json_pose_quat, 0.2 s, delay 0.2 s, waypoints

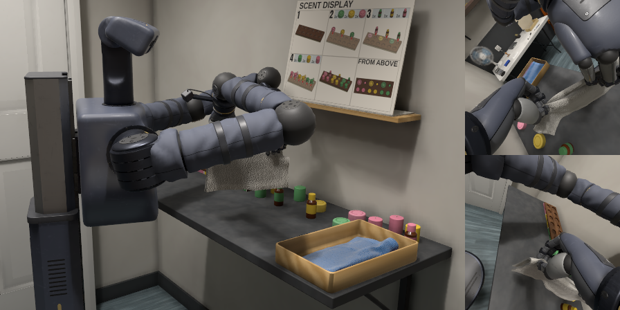R 330 126 1002, 0 0 -100, 17 99 0, 1, tips 15 43 122, 22 59 125, 4 60 125, -12 56 122, -27 57 109. L 483 99 1002, 0 0 -100, 17 99 0, 0, tips 18 -42 123, 20 -59 126, 3 -56 125, -13 -52 121, -28 -54 109. Base. Camera -56 -1266 1342, 29 93 -24, 96 -30 1
{"right": {"position": [0.330, 0.126, 1.002], "rotation": [0.001, -0.086, -0.996, 0.002], "gripper": 0.001, "thumb": [0.015, 0.043, 0.122], "index": [0.022, 0.059, 0.125], "middle": [0.004, 0.060, 0.125], "ring": [-0.012, 0.056, 0.122], "little": [-0.027, 0.057, 0.109]}, "left": {"position": [0.483, 0.099, 1.002], "rotation": [0.001, -0.084, -0.996, 0.001], "gripper": 0.000, "thumb": [0.018, -0.042, 0.123], "index": [0.020, -0.059, 0.126], "middle": [0.003, -0.056, 0.125], "ring": [-0.013, -0.052, 0.121], "little": [-0.028, -0.054, 0.109]}, "base": [0.000, 0.000, 0.000]}

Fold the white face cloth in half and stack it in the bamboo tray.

{"right": {"position": [0.330, 0.128, 1.002], "rotation": [0.000, -0.086, -0.996, 0.002], "gripper": 0.000, "thumb": [0.017, 0.057, 0.116], "index": [0.021, 0.049, 0.121], "middle": [0.004, 0.056, 0.123], "ring": [-0.012, 0.055, 0.122]}, "left": {"position": [0.482, 0.099, 1.003], "rotation": [0.000, -0.084, -0.996, 0.002], "thumb": [0.017, -0.058, 0.116], "index": [0.021, -0.047, 0.122], "middle": [0.004, -0.052, 0.123], "ring": [-0.013, -0.053, 0.122], "little": [-0.028, -0.055, 0.109]}, "base": [0.000, 0.000, -0.093]}
